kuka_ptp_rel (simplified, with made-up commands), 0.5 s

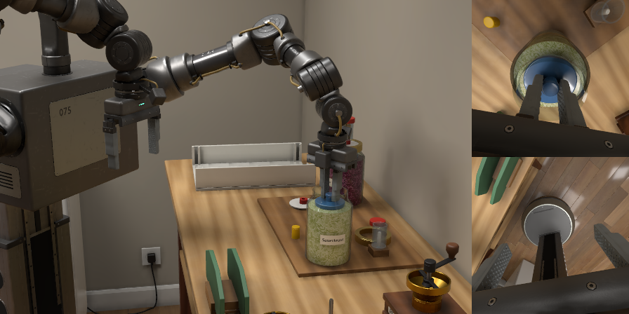R joints 153 15 -119 124 -46 45 -159, 371 -109 347, 0 0 -100, 0 -100 0, 110. L joints 117 27 -128 81 -70 27 40, 605 310 178, 0 0 -100, 98 -19 0, 21. Torso joints 750. Base. Camera 1270 -1117 764, -52 80 -30, 84 55 0

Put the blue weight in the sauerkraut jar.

R: PTP_REL {A1 -0.03, A2 -0.07, A3 -0.01, A4 -0.08, A5 -0.01, A6 0.02, A7 -0.02}
L: PTP_REL {A1 0.24, A2 -0.10, A3 -0.12, A4 -0.26, A5 -0.14, A6 0.35, A7 -0.74}
L: GRIP(32.7)
